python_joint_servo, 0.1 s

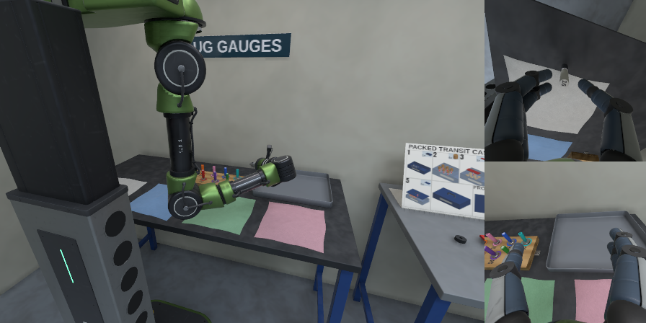R joints 57 -9 116 78 -107 27, 456 -399 180, 93 7 -37, 8 -100 0, 126, tips 0 -75 146, 12 74 147, -12 74 147. L joints 59 -3 115 29 -84 136, 331 535 73, 0 0 -100, 98 19 0, 39, tips 0 29 145, 12 -28 146, -12 -28 146. Torso joints 696. Base. Camera -465 -545 577, 89 26 -38, 28 -96 1
right.servo_j([0.992, -0.158, 2.018, 1.354, -1.868, 0.469])
right.gripper.move(0.126)
right.move_thumb(0.000, -0.075, 0.146)
right.move_index(0.012, 0.074, 0.147)
right.move_middle(-0.012, 0.074, 0.147)
left.servo_j([1.032, -0.047, 2.009, 0.503, -1.466, 2.381])
left.gripper.move(0.039)
left.move_thumb(0.000, 0.029, 0.145)
left.move_index(0.012, -0.028, 0.146)
left.move_middle(-0.012, -0.028, 0.146)
torso.move(0.696)
base.move(0.000, 0.000, 0.000)

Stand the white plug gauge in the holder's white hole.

left.servo_j([1.032, -0.057, 1.982, 0.505, -1.430, 2.361])
left.gripper.move(0.040)
